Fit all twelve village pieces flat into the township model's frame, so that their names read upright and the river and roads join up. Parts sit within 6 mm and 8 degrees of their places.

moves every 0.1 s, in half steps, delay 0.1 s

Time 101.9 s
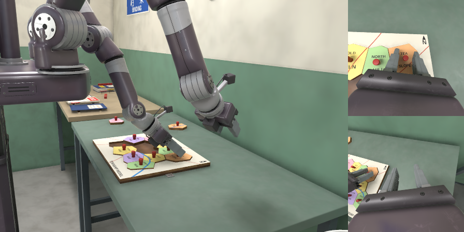C514 R542556451547564561579500439043e483458425 L511593503571568518527498404043e435495506

L496496502
L498488502
L498478502
L497468512500496500500
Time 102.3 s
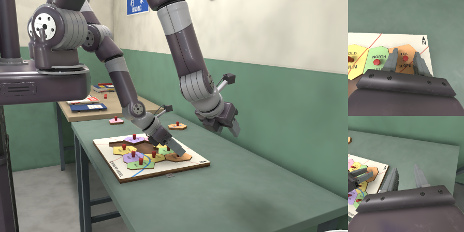C514 R542556451547564561579500439043e483458425 L511591503572568518527498404043e434494506

L496464526500492498500
L496470550500488498500e503474516
L494484574502486498500
L492494592502484498500
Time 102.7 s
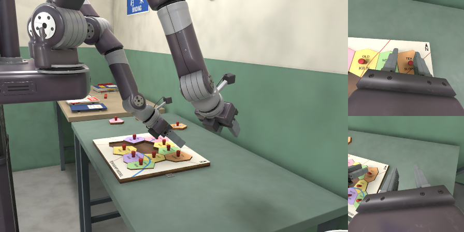C514 R542556451547564561580500439043e483458425 L510586508571567522531497405043e434488508

L489498603502482496500
L491496608502482496500
L489496609502484498500
L489498607502484498500
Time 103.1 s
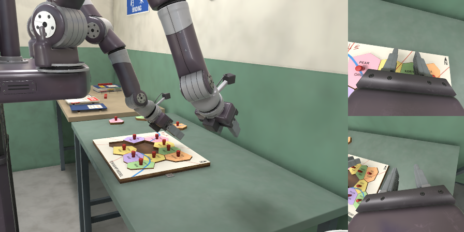C514 R542556451547564561580500439043e484458425 L509585529569565531542498409043e433488517

L491498608502482496500
L491498608504482498500
L489498607504482498500
L489498607502482498500
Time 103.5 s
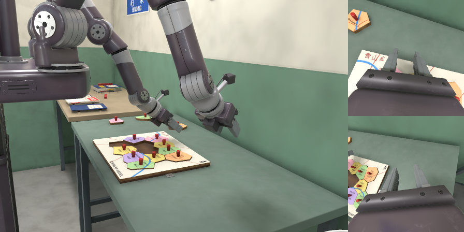C514 R542556451547564561579500439043e484458425 L507585555565564541554499416043e433489527

L489498607502482496500
L491496608502482496500
L489498607504484498500
L489498607504484498500
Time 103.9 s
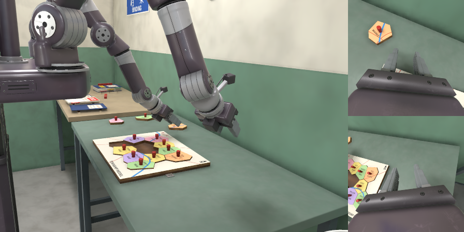C514 R542556451547564561579500439043e484458425 L505585578561562549564499423043e433491537

Re498500500 L489500607502482498500e526502554
L492502596502482498500
L491506582504484498500
L493508560502488498500
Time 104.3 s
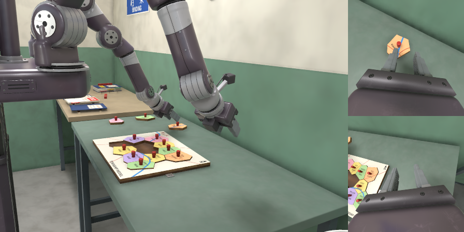C514 R542556451547564561579500439043e483458425 L504585597556561556572499430043e436493548

L495504538502492500500
L497500516502496500500
hold
L498498500
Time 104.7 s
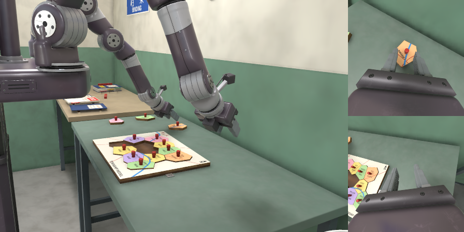C514 R542556451547564561579500439043e483458425 L503587606552560561576500435043e437496551

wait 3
L511510511
L526522522500498500500
L530530529
L524530526498500500488
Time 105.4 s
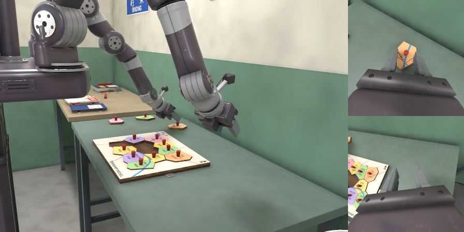C514 R542556451547564561579500439043e483458425 L505589608552560561576500435043e439499553

L513522517
L505512508500500498500
L500504502
L500500500
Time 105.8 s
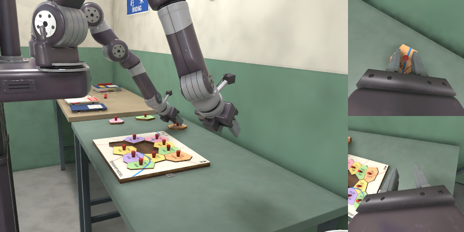C514 R542556451547564561579499439043e483458425 L509594612551560561576500436031e440506555

hold
L498498500500500500469
hold
hold
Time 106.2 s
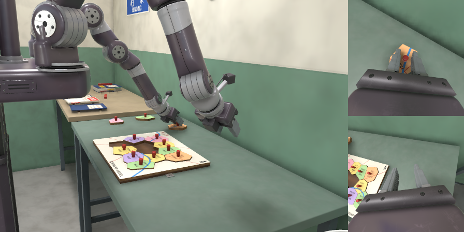C514 R542556451547564561579500439043e483458425 L510594612552560561577500436016e440507555

hold
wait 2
L498482500
L498462500
L495444492500496500500
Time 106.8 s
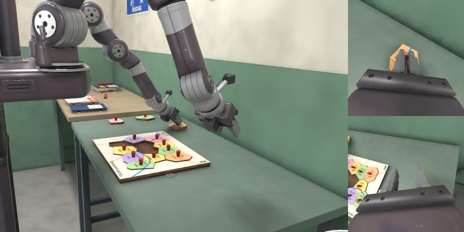C514 R542556451547564561579500439043e483458425 L509592612552560561576500436013e440505555

L488438479500492500500
L478450456500490500500
L467468437500486500500
L458486420500484500500
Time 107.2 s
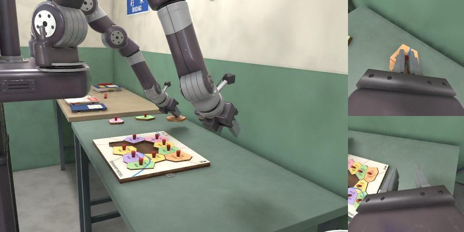C514 R542556451547564561580500439043e483458425 L506582605549560564580499440013e440493551

L453494410500482502500
L452498404502482502500
L452500404502484500500
L450500404500484500500
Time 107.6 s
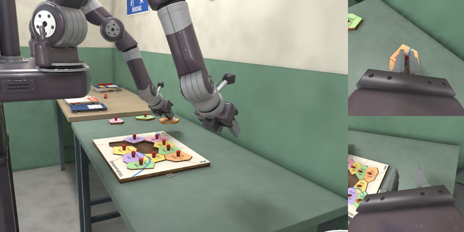C514 R542556451547564561579500439043e483458425 L498580586540560569586500450013e441486539

L452500404500484500500
L452500404500482500500
L450500404500482502500
L452500404500484502500
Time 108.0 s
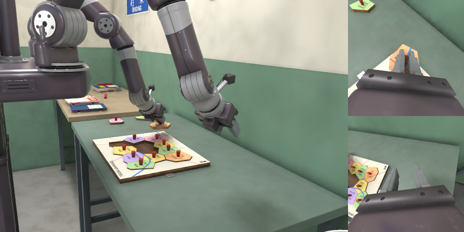C514 R542556451547564561579500439043e483458425 L489580568534560573591499458013e441483525

L452500404500484500500
L452502406500482500500
L453506410500482500500
L462516427500484502500
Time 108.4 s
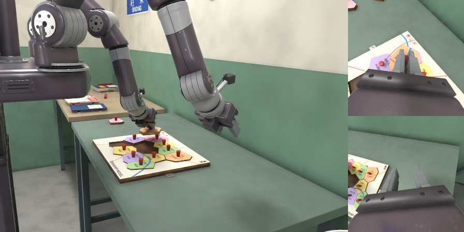C514 R542556451547564561579500439043e483458425 L479581545524560577596500471013e440483509

L470524445498486502500
L481526468498490500500
L491520487
L494512498
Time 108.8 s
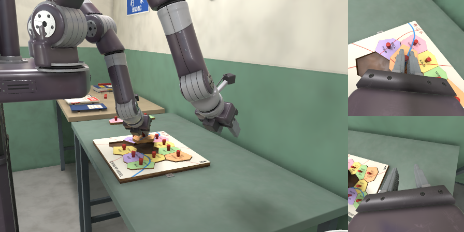C514 R542556451547564561579500439043e483458425 L474585535517560578598500479013e439487500

hold
hold
hold
L498506498500498500500
L498512498
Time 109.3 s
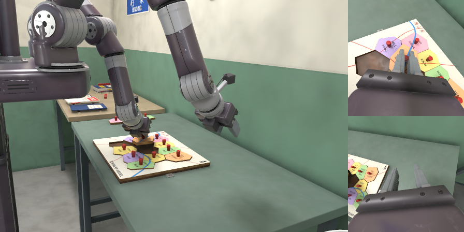C514 R542556451547564561579500439043e483458425 L473587534517560578598500479013e439488500

L498518500
L498520500498500500500
L498520502
L498518502
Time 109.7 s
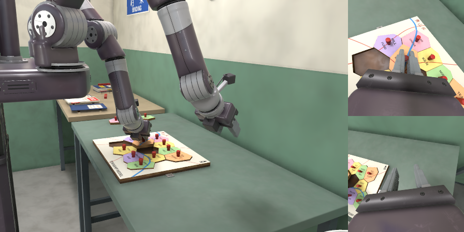C514 R542556451547564561579500439043e483458425 L474590534516560578598500480013e440492499

hold
L498502500
hold
hold
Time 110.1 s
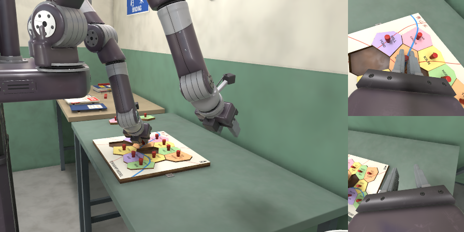C514 R542556451547564561579500439043e483458425 L474593534516561578598500480013e440494499

L498498502500500500529
hold
hold
hold
L496492500
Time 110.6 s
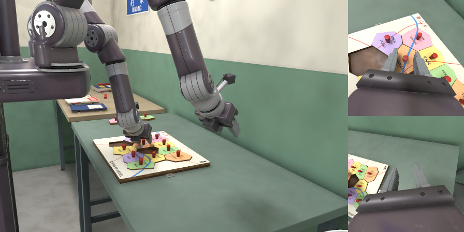C514 R542556451547564561579500439043e483458425 L474593534516560578598500480042e440494499

L498480500
L500470504498502504500
L501462510493504509500
L500464522488506519500
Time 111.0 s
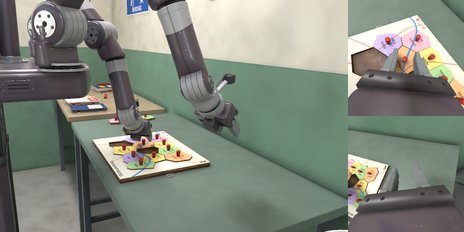C514 R542556451547564561579500439043e483458425 L474590534516561578598500480042e440491500

L499480536482508525500
L496492548478512526500
L489500557476514526500
L485502561476514524500
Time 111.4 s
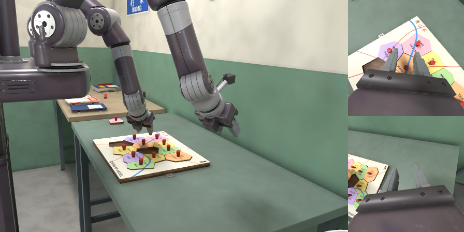C514 R542556451547564561580500439043e483458425 L474585541510572568595513472042e442480509

L483502563476516520500
L481502563477518516500
L479502564477518514500
L477502564477520512500
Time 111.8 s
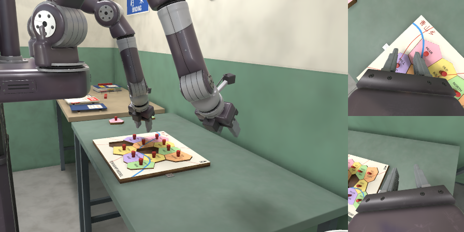C514 R542556451547564561580500439043e483458425 L471586555505584554588522458042e443473524

L477500564475522508500
L475500564478522504500
L473500562478522502500
L471500562480522500500
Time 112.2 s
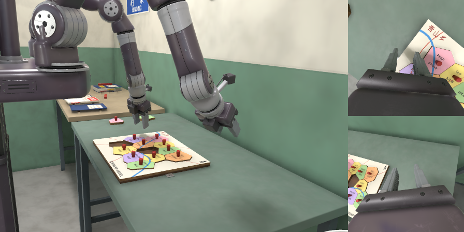C514 R542556451547564561580500439043e483458425 L466586568506593537579519441042e440468540

L471500564480522496500
L469500564482524495500
L467498561485524493500
L465498561487524489500
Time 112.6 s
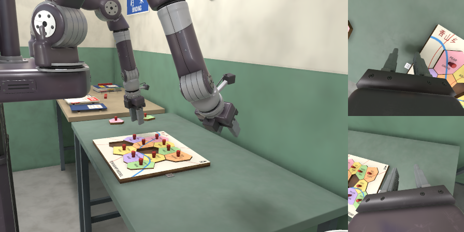C514 R542556451547564561580500439043e483458425 L460587582512597522568508427042e433466556

L463498561487524487500
L463498561489524485500
L461498561491522483500
L459496559496522480500
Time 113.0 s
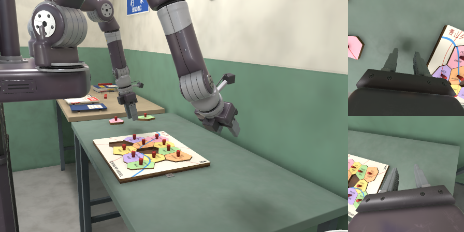C514 R542556451547564561580500439043e483458425 L452587595524597509553495416042e422467569

L457496557498522478500
L455496555500522478500
L451496554504522476500
L451496556506520474500
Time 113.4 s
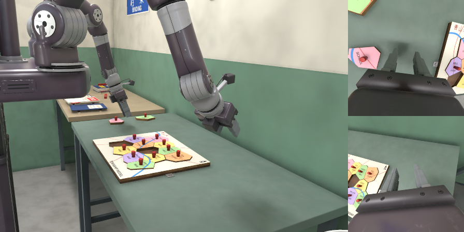C514 R542556451547564561580500439043e483458425 L445586606537593502539487409042e408472577

L451496554508518475500
L450496552512518475500
L448494550516518473500
L446498544518516471500
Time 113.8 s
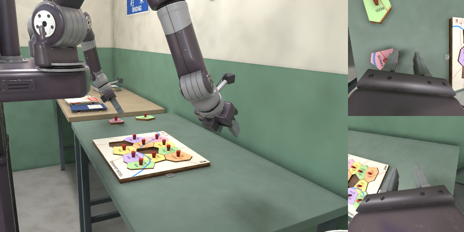C514 R542556451547564561580500439043e483459425 L434586617553585499522485404042e395479583

L449502538520514472500
L458504527518510477500
L471504514513506485500
L483502507509502491500
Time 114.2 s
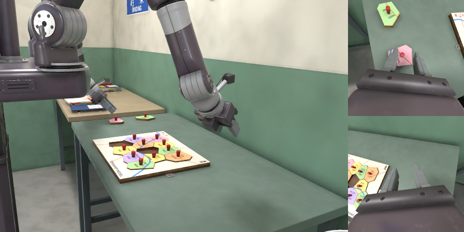C514 R542556451547564561580499439043e484459425 L422586626570571503508496400042e383488585

hold
L498500500502500500500
L500498498
hold
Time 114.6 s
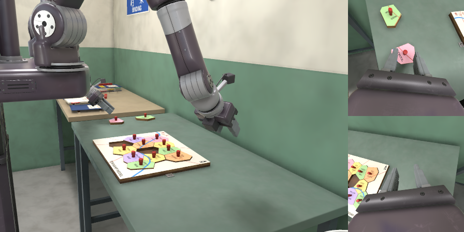C514 R542556451547564561579499439043e484459425 L420587628573568505507500400042e381491585

hold
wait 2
L500498496
hold
hold
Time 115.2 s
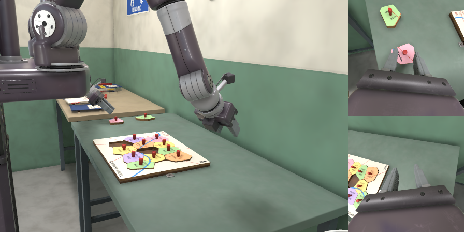C514 R542556451547564561579499439043e484459425 L421587627572569505507500400042e381490585

hold
L510510501500500498500
L522524502
L528534502
L524534502500500500488
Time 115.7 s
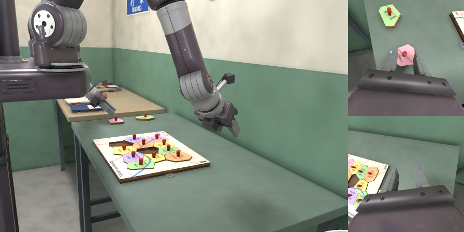C514 R542556451547564561579499439043e483459425 L423589627573568505506500400042e382493586

L516526501
L506514498
L500504498
hold
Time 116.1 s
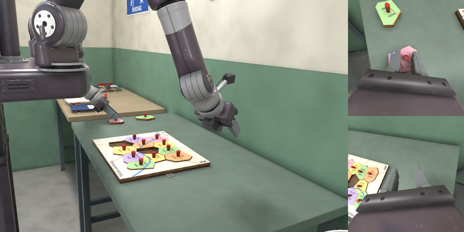C514 R542556451547564561579499439043e483459425 L427595628573568504506500400030e385499587

hold
L500498498500500500470
hold
hold
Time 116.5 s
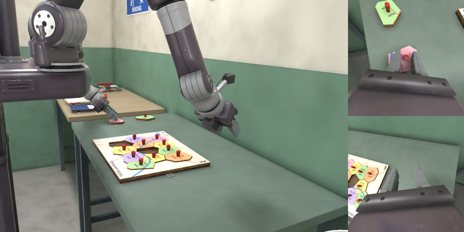C514 R542556451547564561579499439043e484459425 L427595628573568505506500400030e385499586

hold
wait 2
L498482500
L498462498
L503442492500496502500
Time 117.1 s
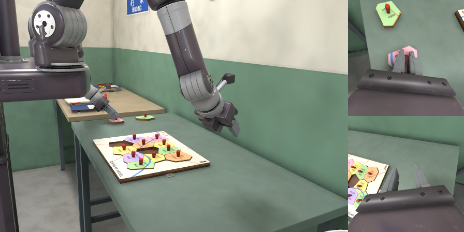C514 R542556451547564561579499439043e483459425 L427593628573568505507500400013e385498586

L507434483500490506500
L515442465497482516500
L520460447496478522500
L528474432494476526500
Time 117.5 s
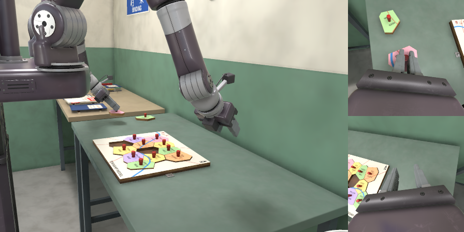C514 R542556451547564561579499439043e484459425 L429582625569572510514500401013e387483582

L530484422492476527500
L531490418492476529500
L531490418490476529500
L529488418490474525500
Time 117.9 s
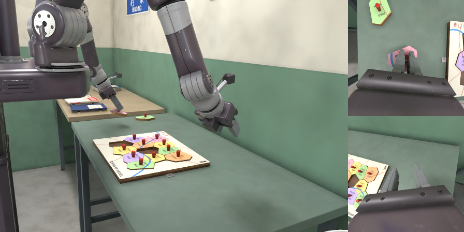C514 R542556451547564561579499439043e483459425 L436578607548586518534501406013e397469569

L529490418488474523500
L531490420488476519500
L533492420489476517500
L535492421491476513500
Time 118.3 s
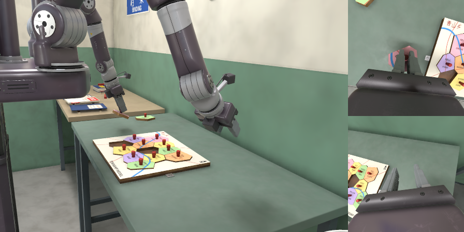C514 R542556451547564561579499439043e483458425 L442577592531593518549500413013e408460558

L537494421491476509500
L537496419494476505500
L537498421496476502500
L534500431500478498500
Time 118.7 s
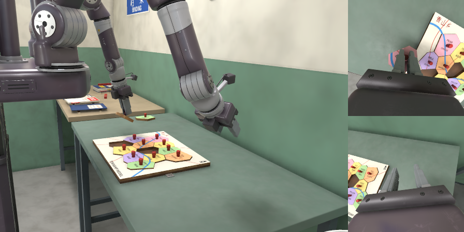C514 R542556451547564561579499439043e483458425 L451576573519596518566501425013e416457548

L529500440500482496500
L531502442502482494500
L535504435507478493500
L538504427511476491500
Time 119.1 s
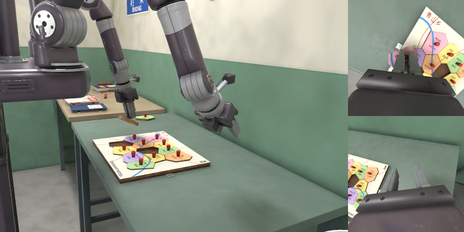C514 R542556451547564561579499439043e483458425 L458576560518596523577501436013e420458538

L538504425515474487500
L538506427517474487500e536522433
L538508427519476486500e542530427
L540510427523476486500
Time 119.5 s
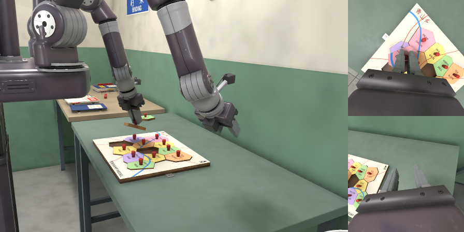C514 R542556451547564561579499439043e483458425 L466577544520590538587501451013e426461525

L540508429525474486500
L538508429525474488500
L534512431525476490500
L531518434525476490500
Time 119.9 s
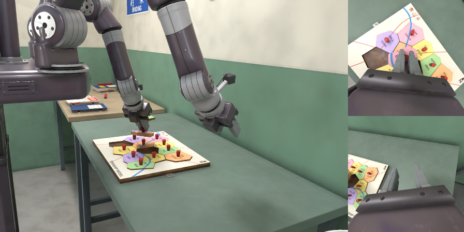C514 R543556451547564561579499439043e483459425 L475579528519579558595501468013e434470507

L524526448523478492500
L513530465518482495500
L506528480510488499500
L500522494504494498500
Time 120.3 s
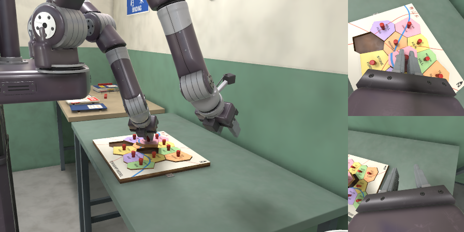C514 R543556451547564561579499439043e483458425 L480585518512568572599500484013e440486495

L498510500500498498500
hold
hold
hold
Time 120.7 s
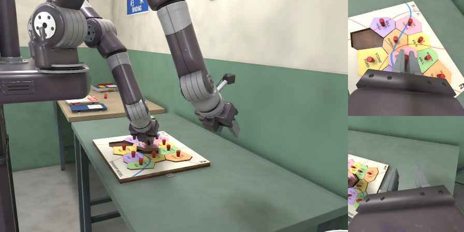C514 R542556451547564561579500439043e483458425 L480587517511568573599500485013e440491493

hold
hold
L498498504
hold
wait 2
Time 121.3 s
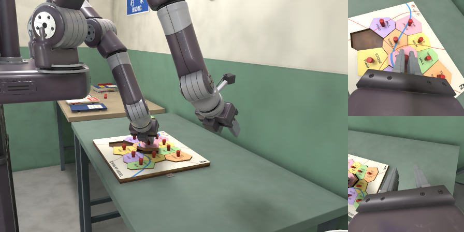C514 R542556451547564561579500439043e483459425 L480587518511568573599500485013e441490493

L498504500500500502500
L496510500500498502500
L496516502
L496516502
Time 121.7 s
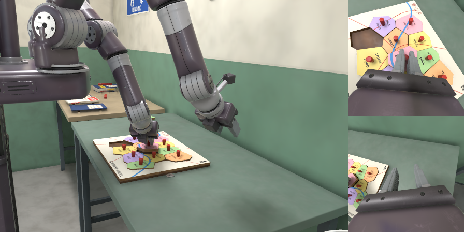C514 R542556451547564561579500439043e483459425 L480589518510568573599501486013e441492493

L498516500500502500500
L498516500
hold
hold
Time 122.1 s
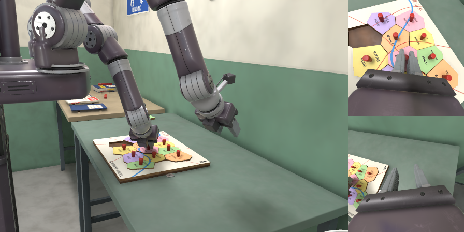C514 R542556451547564561579500439043e483458425 L480592518510568573599501485013e441495493

hold
hold
hold
L498500500500500500529
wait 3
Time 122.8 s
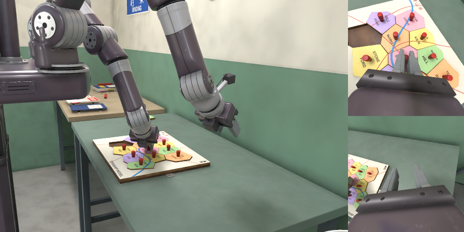C514 R542556451547564561579500439043e483459425 L480593518510568573599501485013e441496493

hold
hold
L498492500
L498482500
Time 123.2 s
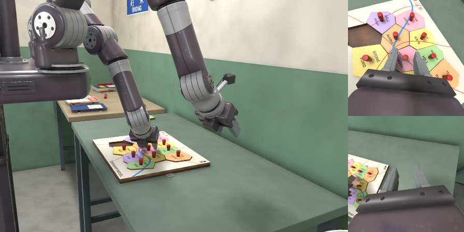C514 R542556451547564561579500439043e483459425 L480593518510568573599501485042e441496493

L495470508
L495462518500496500500
L493466538500490500500
L491478561500486500500
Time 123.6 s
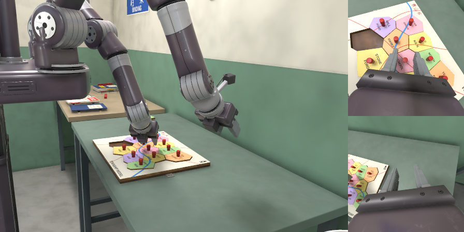C514 R542556451547564561580500439043e483459425 L480587519509568573599501486042e441490494

L487490585500486500500
L486494601500486498500
L485498607500486498500
L483498611500484500500
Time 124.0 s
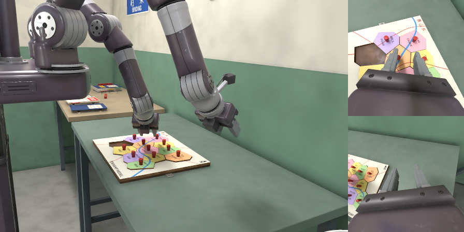C514 R542556451547564561580500439043e483459425 L478585535503568573600501496042e443486504

L485498611500484500500
L485498611502486500500
L485498607502486498500
L485498609502486498500
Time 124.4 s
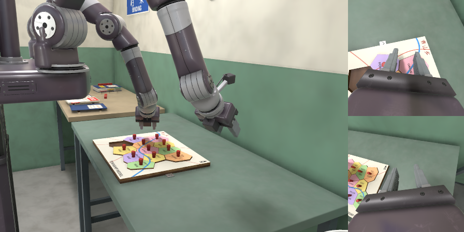C514 R542556451547564561579500439043e483459425 L475585556495569572600501506042e445485519

L485498609500486500500
L485498611500486500500
L487498609502486498500
L485498609502486498500
